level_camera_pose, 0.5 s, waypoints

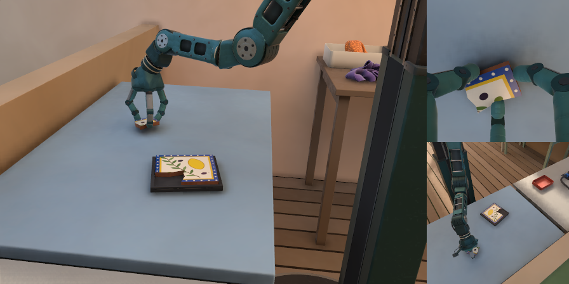R -179 423 1161, 0 100 0, 96 0 -29, 47, tips 0 -34 152, 25 15 151, -29 17 152. Base. Camera 452, 1 39 92, 100 -3 0
R455606540500600500596500471047t500500500i500500500m500500500 B500500500

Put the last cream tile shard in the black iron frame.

R456592540500600500596500471033t500509498i497497499m509491497
